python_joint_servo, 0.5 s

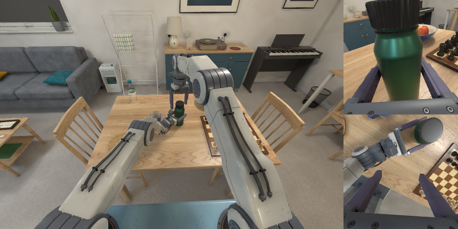R joints -11 57 48 0 75 165, 853 -72 281, 0 0 -100, 44 -90 0, 80. L joints -15 95 46 148 43 20, 986 -102 98, 78 -59 -21, -60 -80 0, 69. Torso joints 765. Camera 244 -4 763, 74 -3 -67, -5 -100 0
right.servo_j([-0.196, 0.988, 0.846, -0.003, 1.311, 2.882])
right.gripper.move(0.080)
left.servo_j([-0.270, 1.651, 0.808, 2.576, 0.744, 0.355])
left.gripper.move(0.069)
torso.move(0.765)

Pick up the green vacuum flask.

right.servo_j([-0.196, 0.987, 0.849, -0.003, 1.309, 2.882])
left.servo_j([-0.270, 1.553, 0.923, 2.588, 0.763, 0.339])
left.gripper.move(0.059)
